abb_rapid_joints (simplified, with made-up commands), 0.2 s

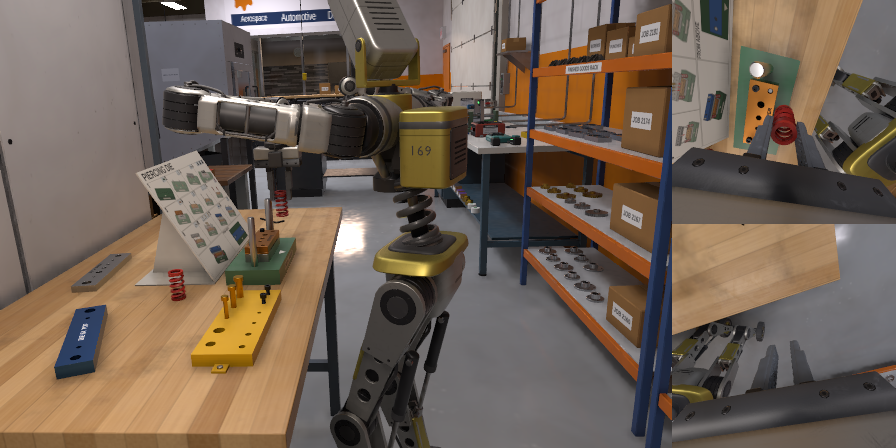R joints 123 85 -107 117 100 -103 12, 336 -385 1083, 0 0 -100, 34 -94 0, 18. L joints 102 33 -94 128 100 -86 29, 304 76 1033, 0 -1 -100, -91 -41 0, 30. Torso joints 450. Base. Camera -426 1117 1283, 47 -85 -25, -88 -47 -4
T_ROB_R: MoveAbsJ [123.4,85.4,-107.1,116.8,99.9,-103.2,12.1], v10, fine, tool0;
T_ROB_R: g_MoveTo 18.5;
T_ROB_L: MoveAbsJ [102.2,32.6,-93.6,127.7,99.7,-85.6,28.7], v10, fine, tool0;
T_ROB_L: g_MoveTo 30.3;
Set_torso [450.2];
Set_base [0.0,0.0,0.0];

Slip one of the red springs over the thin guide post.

T_ROB_R: MoveAbsJ [123.4,85.4,-107.1,116.9,99.8,-103.2,12.1], v10, fine, tool0;
T_ROB_L: MoveAbsJ [105.6,43.1,-92.7,132.2,103.9,-88.1,22.9], v300, fine, tool0;
T_ROB_L: g_MoveTo 0.0;
